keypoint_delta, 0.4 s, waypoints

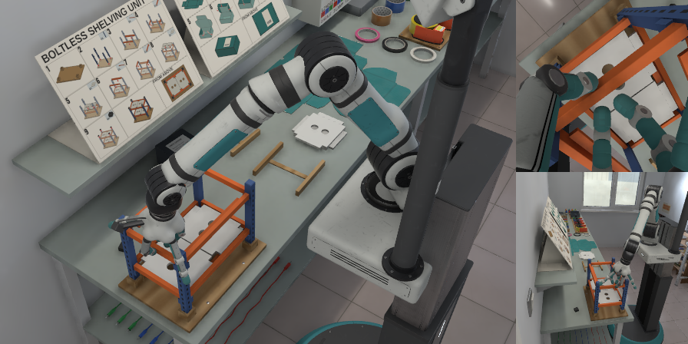R -226 1168 949, -17 97 16, 56 -4 83, 24, tips 0 -20 147, 112 -37 130, 12 16 147, -12 17 147, -112 -37 130. Base. Camera 1417, 1 70 72, 100 -1 0

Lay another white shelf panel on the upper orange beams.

R572471594497499490497502491t500499500i500500500m500500500r499501499l500500500 B500500500
